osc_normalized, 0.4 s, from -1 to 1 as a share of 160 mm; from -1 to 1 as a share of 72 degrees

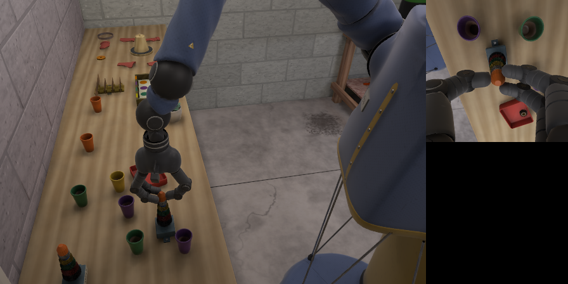R 660 167 876, 1 0 -100, 99 13 1, 13, tips 0 -20 159, 15 16 160, -15 15 160. Camera 432 787 1556, 12 -79 -60, -99 -15 1

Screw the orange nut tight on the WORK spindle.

[-0.007, 0.006, -0.001, -0.001, 0.000, -0.179, 1.00, 0.000, 0.046, -0.020, 0.000, -0.042, -0.012, 0.000, -0.035, -0.014]
